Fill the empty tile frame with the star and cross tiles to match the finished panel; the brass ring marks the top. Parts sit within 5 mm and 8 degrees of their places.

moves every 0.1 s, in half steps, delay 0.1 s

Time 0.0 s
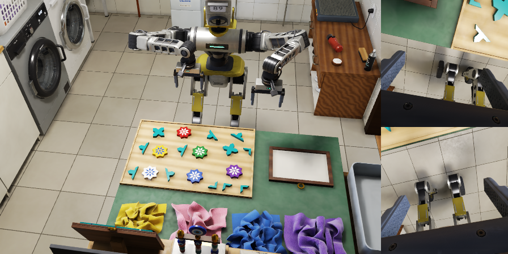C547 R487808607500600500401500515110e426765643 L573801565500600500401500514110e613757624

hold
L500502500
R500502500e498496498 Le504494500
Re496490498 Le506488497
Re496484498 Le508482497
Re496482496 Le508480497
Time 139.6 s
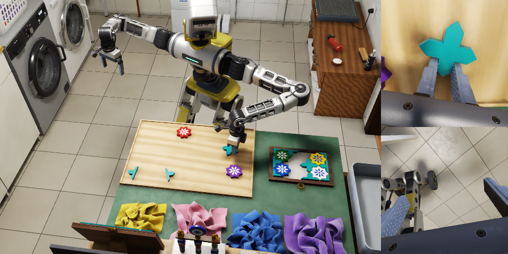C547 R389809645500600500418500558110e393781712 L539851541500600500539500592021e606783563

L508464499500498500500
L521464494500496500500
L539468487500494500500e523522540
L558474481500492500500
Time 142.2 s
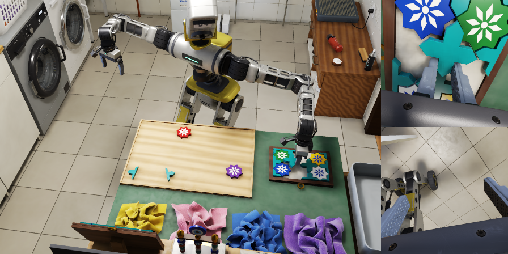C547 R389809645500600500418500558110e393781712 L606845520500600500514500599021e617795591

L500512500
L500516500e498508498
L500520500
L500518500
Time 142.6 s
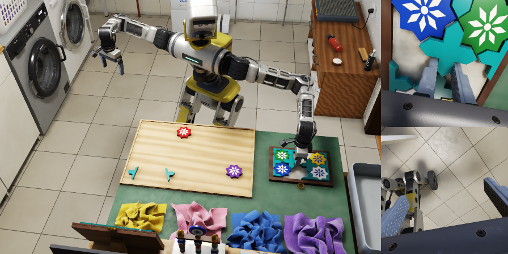C547 R389809645500600500418500558110e393781712 L606848520500600500513500599021e617795591

L500512500
L500506500500500500510
L500502500500500500509
hold
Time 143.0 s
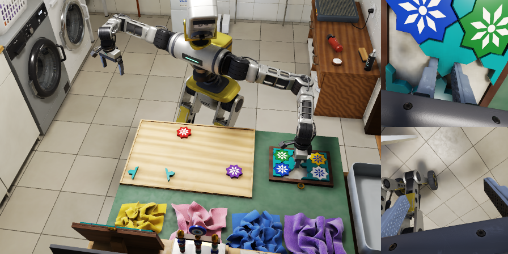C547 R389809645500600500418500558110e393781712 L606851520500600500513500599021e617796591

hold
hold
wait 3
L500486500
L498470500
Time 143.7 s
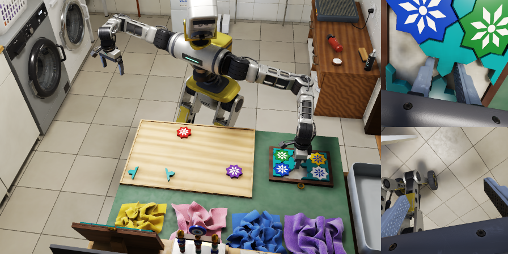C547 R389809645500600500418500558110e393781712 L606851520500600500513500599030e617796591

L490462499500492500500
L476464498500484500500
L454470494500476500500
L437474491500468500500e494498473
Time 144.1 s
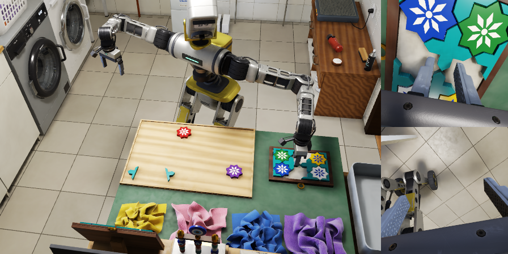C547 R389809645500600500418500558110e393781712 L604843519500600500507500600030e617794590

L419478489500464500500e491498463
L405484488500462500500e490490457
L401492490502462500500e488484453
L399498490502464502500
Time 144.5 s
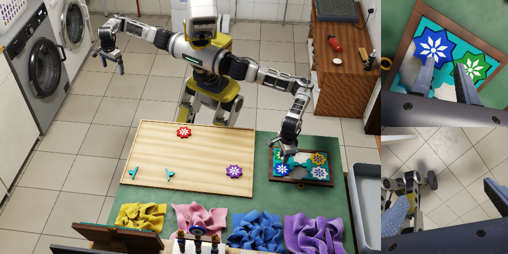C547 R389809645500600500418500558110e393781712 L586838517501600500481501598030e615793583

L401500488500464502500
L401500488500462500500
L401500488500462500500
L401500488500464502500
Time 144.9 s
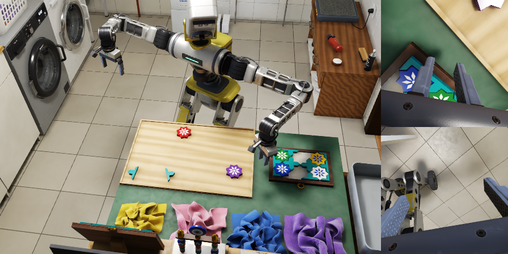C547 R389809645500600500418500558110e393781712 L564838515501600500455500589030e610787569

L401500488500464502500
L401500488500462500500
L399500488500462500500
L399500488500464502500e431462440
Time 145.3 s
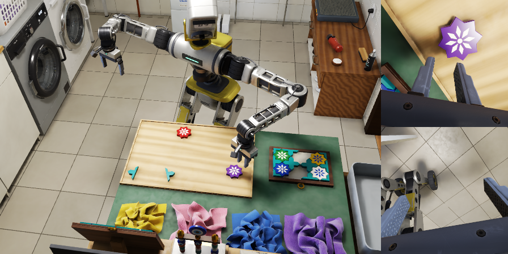C547 R389809645500600500418500558110e393781712 L542838512501600500432500573030e599778554

L401498488498464502500e426462446
L401498488498464502500
L401500488500464500500
L401500488500462500500
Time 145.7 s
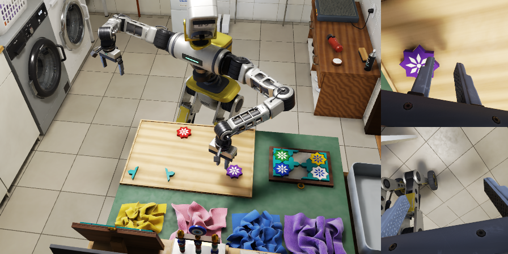C547 R389809645500600500418500558110e393781712 L519838509500600500414500552030e583771541

L401500488500462502500
L401500488500464502500
L401500488500464502500e403488480
L401500488500464500500
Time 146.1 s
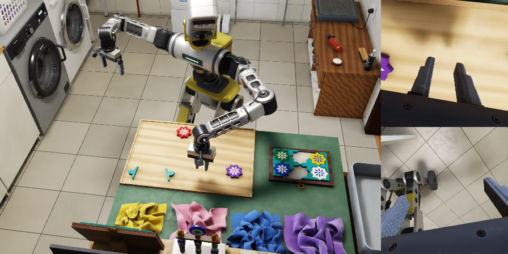C547 R389809645500600500418500558110e393781712 L497838506500600500403500525030e562768534

L401504488498464500500
L403510488498464500500
L416514491500464502500
L434516493500466502500
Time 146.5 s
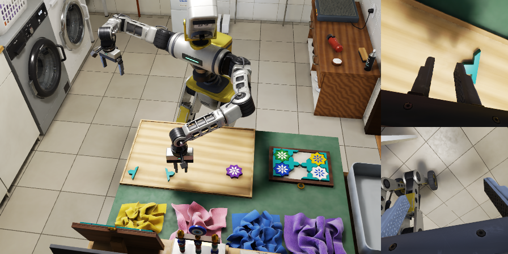C547 R389809645500600500418500558110e393781712 L475839504501600500400501497030e539768532

L454512494498474500500
L472506496498482500500
L488504497500490502500
hold
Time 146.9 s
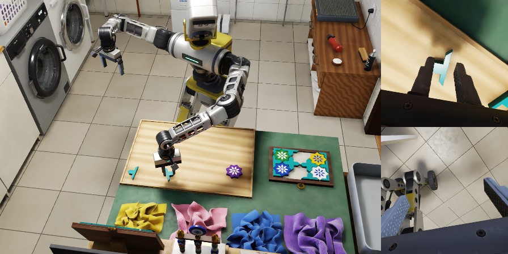C547 R389809645500600500418500558110e393781712 L464842503501600500403501477030e527772533

hold
hold
L498516500500504500500
L496534502
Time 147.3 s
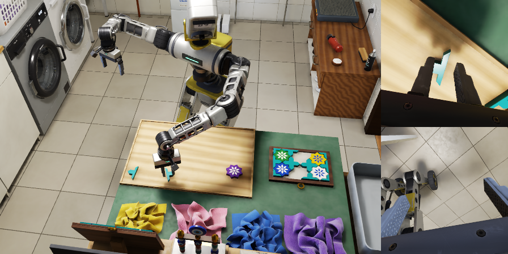C547 R389809645500600500418500558110e393781712 L464842502500600500403500475030e527772533

L498538502500504500500
L500530500e494506501
L500520500e494502501
L498512500e496508500
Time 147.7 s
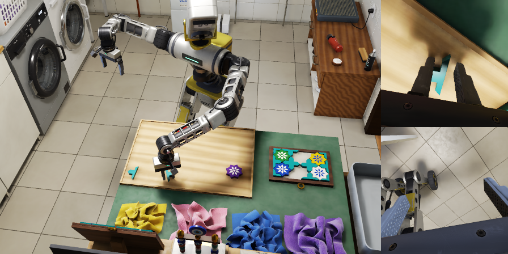C547 R389809645500600500418500558110e393781712 L463849503500600500402500478030e526775533

Le498504500
hold
hold
L500500500500500500470
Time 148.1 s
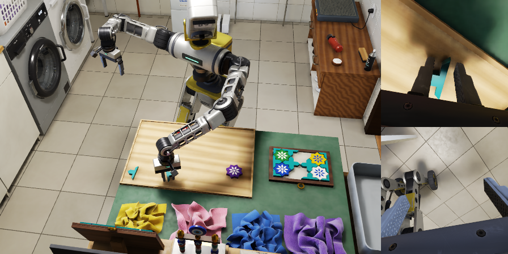C547 R389809645500600500418500558110e393781712 L463851503500600500402500478030e525776533

hold
hold
hold
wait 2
L500484500
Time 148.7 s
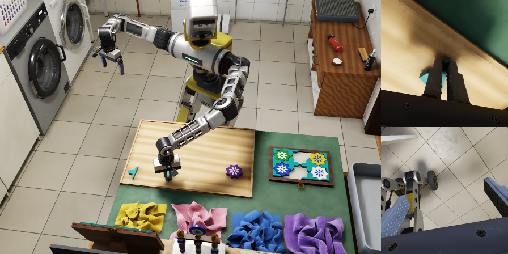C547 R389809645500600500418500558110e393781712 L463851503500600500402500478009e525776533

L502470500
L512462501500494500500
L524464500500488500500
L546468500500484500500
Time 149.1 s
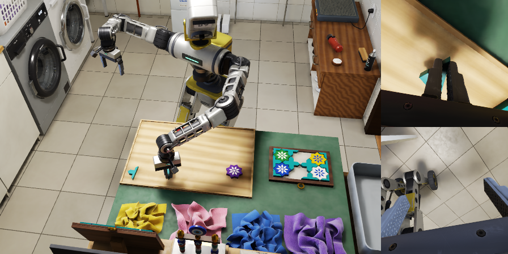C547 R389809645500600500418500558110e393781712 L464846503500600500403500476009e527773533

L568474500500478498500
L590478500500476498500
L602480499500476500500e598480500
L606488499500476500500e602484508
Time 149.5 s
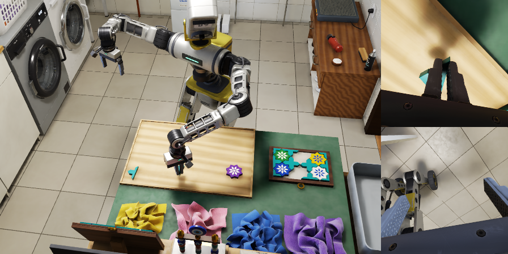C547 R389809645500600500418500558110e393781712 L478839502500600500408500461009e542768532

L606496499502476500500e597492514
L606500499502476498500
L606500499500476498500
L606500499500476500500
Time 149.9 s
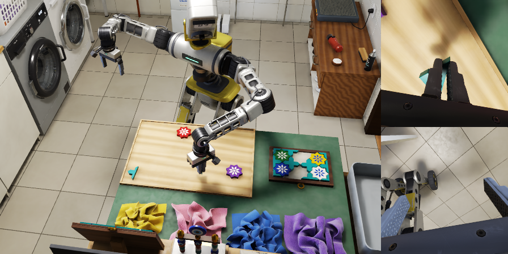C547 R389809645500600500418500558110e393781712 L499838502499600500415499447009e564766535

L606500499500476500500
L608502501502476498500
L606500499500478498500
L606500499500476500500
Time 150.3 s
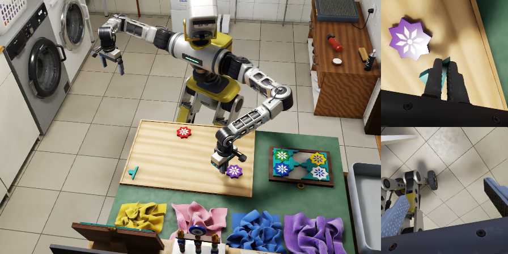C547 R389809645500600500418500558110e393781712 L523838502500600500427500432009e584770543

L606500499500476500500
L606500499500476498500
L606498499500476498500
L606500499500476500500
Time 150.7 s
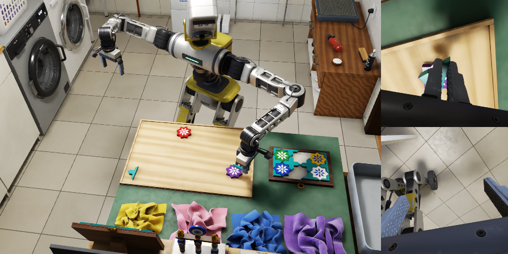C547 R389809645500600500418500558110e393781712 L550838502500600500442500418009e599778554

L606500499500476500500
L607500497500476498500
L606502499500478498500
L606510499500476500500
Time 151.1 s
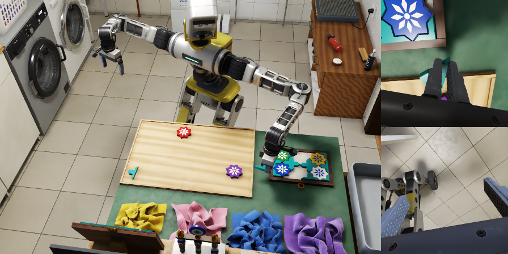C547 R389809645500600500418500558110e393781712 L574838502500600500458500409009e608785565

L602518499500476500500e514522529
L590524500500476498500e508518519
L572526500500478498500e507510517
L550520500500482498500e503506508
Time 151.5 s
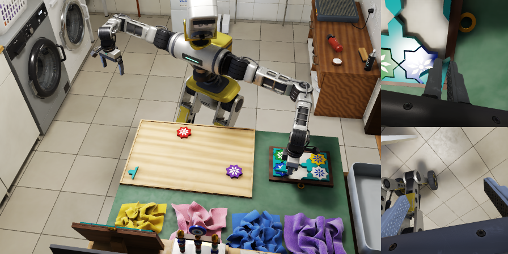C547 R389809645500600500418500558110e393781712 L596841501500600500476500403009e611789572

L530514499500488500500
L512506499500494500500
L502502500
L500500500
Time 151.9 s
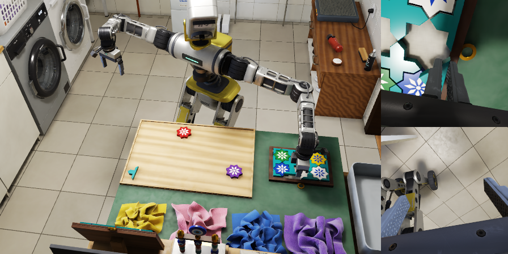C547 R389809645500600500418500558110e393781712 L604845501500600500485500401009e612790573

hold
hold
L500502498
L500506498
L500514498
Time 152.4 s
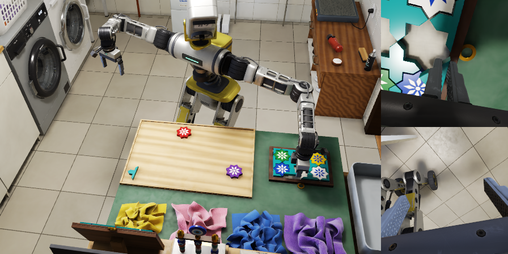C547 R389809645500600500418500558110e393781712 L604845501500600500485500401009e612790573

L498518500
L498518500
L500516500
L500512500
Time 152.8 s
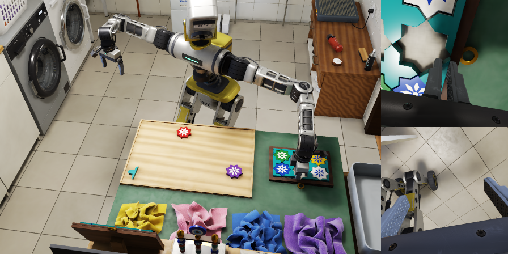C547 R389809645500600500418500558110e393781712 L604849501500600500485500401009e612790573

L500506500498500500510
L500502498498500500509
hold
hold
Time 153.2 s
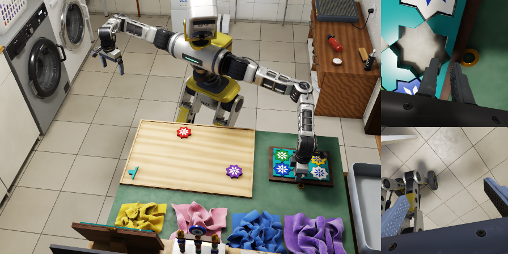C547 R389809645500600500418500558110e393781712 L604850501500600500485500401019e612790573

hold
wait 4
L500484502
L498470502
L488464501500506500500
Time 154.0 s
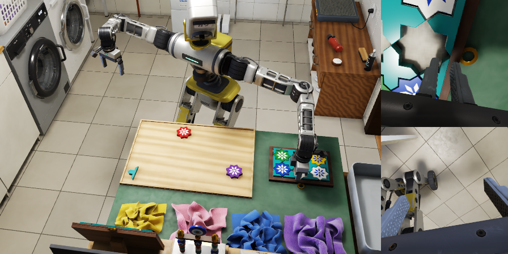C547 R389809645500600500418500558110e393781712 L604848501500600499485499401018e612790573

L476466502502512500540
L453470504502518500540
L433474506500522500540
L415478511500524500532
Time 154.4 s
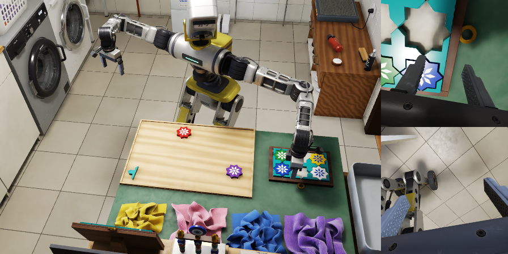C547 R389809645500600500418500558110e393781712 L596841502500600500475500403063e612789572

L402484516500526500500
L398492520500526500500
L396498523500526500500
L397502528502524502500
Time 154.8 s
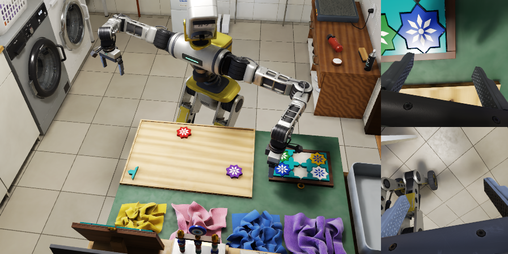C547 R389809645500600500418500558110e393781712 L577838505501600500459500409086e610786569

L401500530502524502500
L403500534500526502500
L402500538500526500500
L404500542500526500500
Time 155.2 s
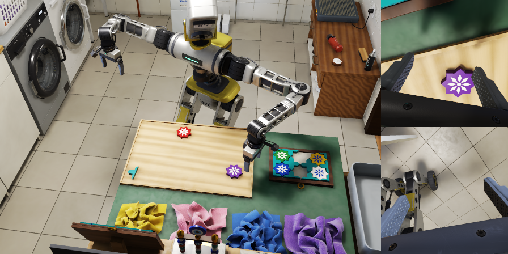C547 R389809645500600500418500558110e393781712 L552838513500600500440500420086e606783562

L406500546500526502500
Re498500500 L408500548500524502500e461470457
L409500551502524500500e452462454
L411498555500526500500
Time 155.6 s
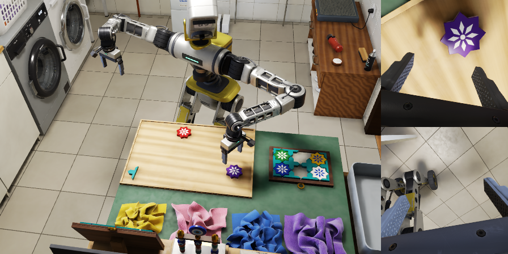C547 R389809645500600500418500558110e393781712 L531838523500600499425500433086e598778553

L413500559500526500500
L415500561502524502500
L418500565502524502500
L420500568500526502500e419468463
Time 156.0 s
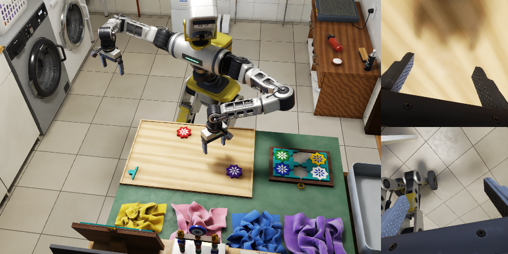C547 R389809645500600500418500558110e393782712 L512838536500600500414500449086e585771543

L422500570500526500500
L424500572500526500500
L428502574502526502500
L429506576502526502500
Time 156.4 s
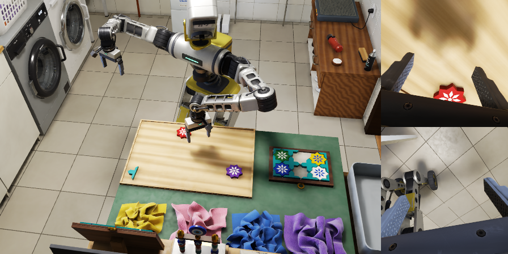C547 R389809645500600500418500558110e393782712 L495838552501600499405500468086e564764535

L433510577500524500500e392488491
L444514570500524500500e404492498
L457514557500524502500
L471512538502520502500
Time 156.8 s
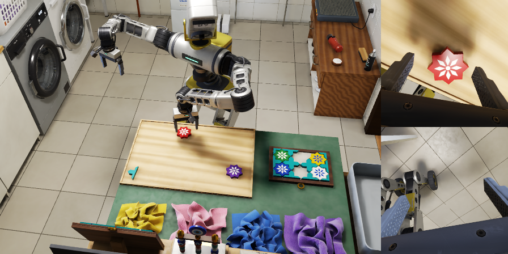C547 R389809645500600500418500558110e393782712 L481841568501600499401501486086e541762533

L482508523502514500500
L493504511
L500500504500502500500
L500500500
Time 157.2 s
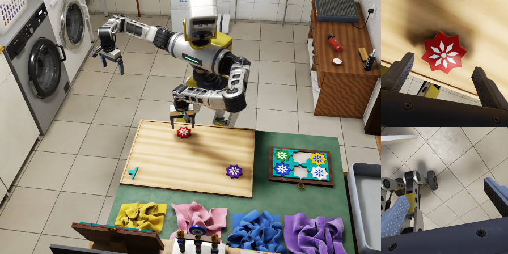C547 R389809645500600500418500558110e393782712 L478842573500600500400500495086e534763533

hold
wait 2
L504506496
L507514493
L504522494
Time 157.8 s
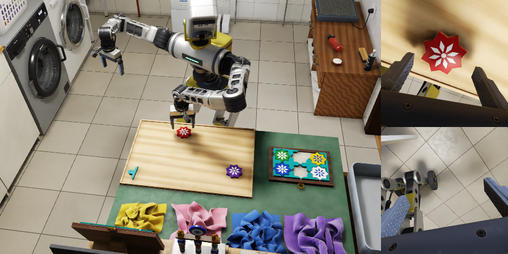C547 R389809645500600500418500558110e393782712 L478842573500600500400500495086e534764533

L500526498
L500526500
L500522500
L500516500
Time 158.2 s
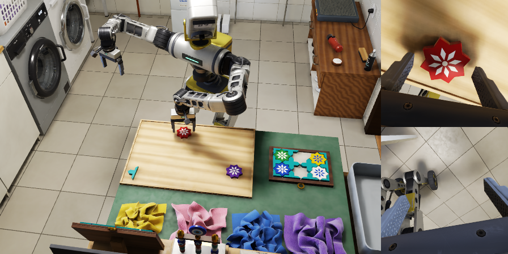C547 R389809645500600500418500558110e393782712 L479848572500600500400500495086e533767533

L500510500
hold
hold
L500500500500500500460
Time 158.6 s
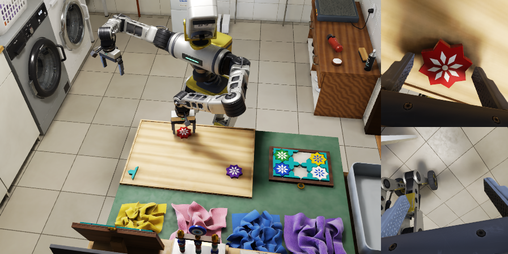C547 R389809645500600500418500558110e393782712 L479850572500600500400500495086e533768533

hold
hold
hold
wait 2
L500484500
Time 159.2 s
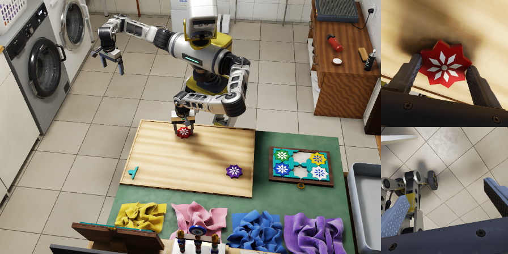C547 R389809645500600500418500558110e393782712 L479850572500600500400500495067e533768533

L500468498
L507462493e520474502
L516464481500498500500e534474501
L529468464500496500500
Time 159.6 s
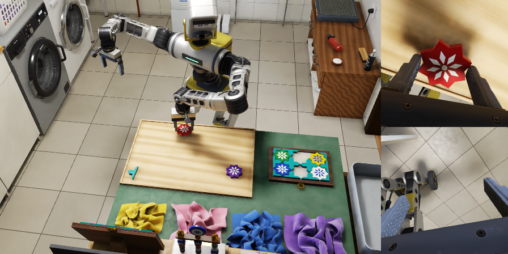C547 R389809645500600500418500558110e393782712 L480844571500600500400500495067e535765533

L544474450500496500500
L559480437500496500500
L568484427
L574492426500496500500
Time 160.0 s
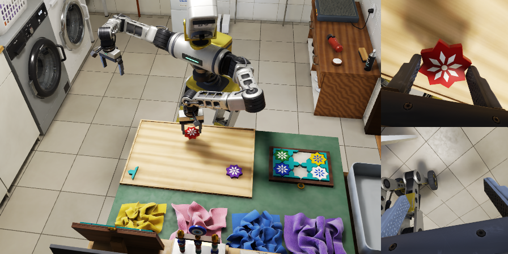C547 R389809645500600500418500558110e393782712 L489839561500600500400500492067e552763533

L576498428e606516527
L580500432498496498500e594514534
L582498435498496498500
L584500437498496500500
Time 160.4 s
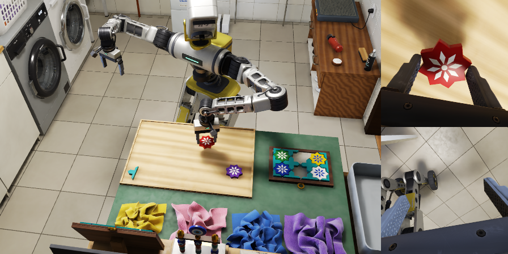C547 R389809645500600500418500558110e393782712 L508838543500600500401500489067e576767539

L587500441500496500500
L589500445500496498500
L589500447
L591498449498496498500
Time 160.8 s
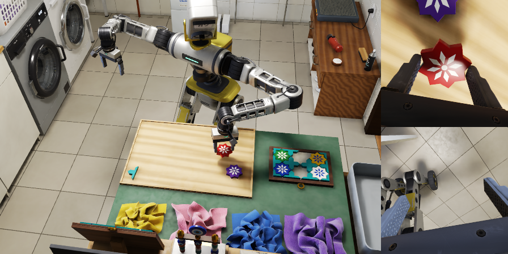C547 R389809645500600500418500558110e393782712 L528838530500600501401500486067e595775550

L594498452498496500500
L596500456500496500500
L596500460500496498500
L597500464500496498500
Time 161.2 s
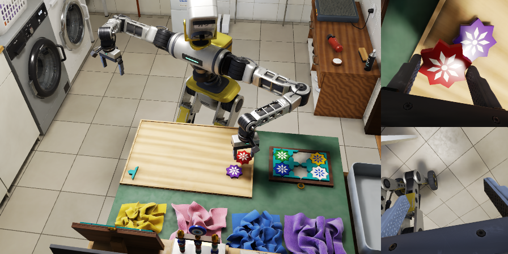C547 R389809645500600500418500558110e393782712 L549838520499600500401500483067e606783562

L599498468498496500500e522530544
L601498472498496500500e520530544
L600500474e513524533
L602500478500496498500e512518529
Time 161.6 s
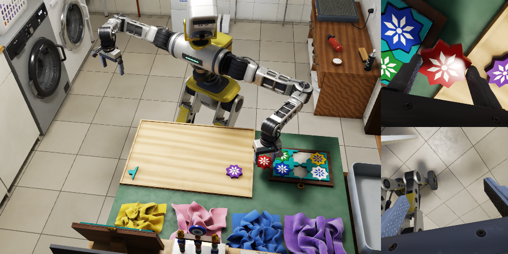C547 R389809645500600500418500558110e393782712 L571838513499600500402499480067e611789572

L602500482e510514527
L603508489500496498500e508512525
L601516490e506510521
L589522493500496500500
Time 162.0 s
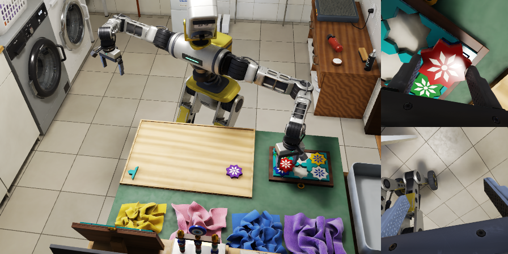C547 R389809645500600500418500558110e393782712 L594839510500600500403500478067e613793578

L570522498498496500500
L548518500
L528512500500498498500
L512506499
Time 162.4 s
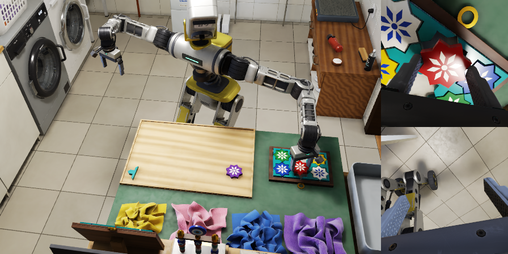C547 R389809645500600500418500558110e393782712 L608844510500600500403500476067e614794581

hold
hold
L500502498
L498504496
L498508496
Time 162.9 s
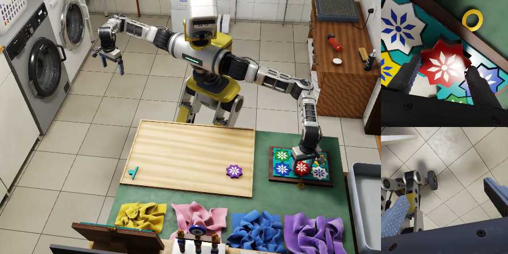C547 R389809645500600500418500558110e393782712 L609845509500600500403500475067e614794581

L498512498
L500514500
L500512500
L500508500
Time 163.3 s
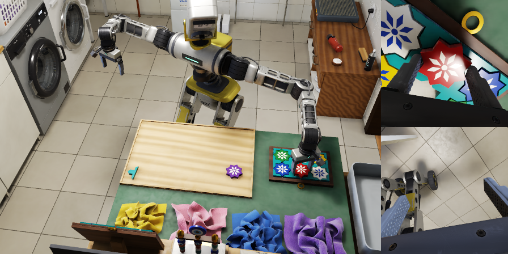C547 R389809645500600500418500558110e393782712 L609847509500600500403500475067e614793581

L500504500500500500510
L500502500500500500509
hold
hold
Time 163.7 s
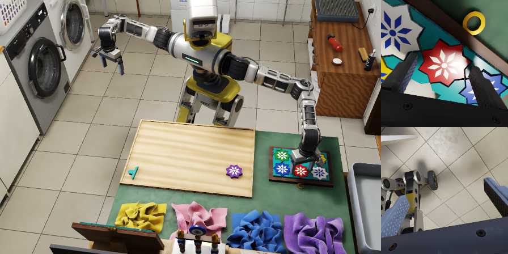C547 R389809645500600500418500558110e393782712 L609848509500600500403500475076e614793581

hold
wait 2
L500484500
L498468500
L488464503
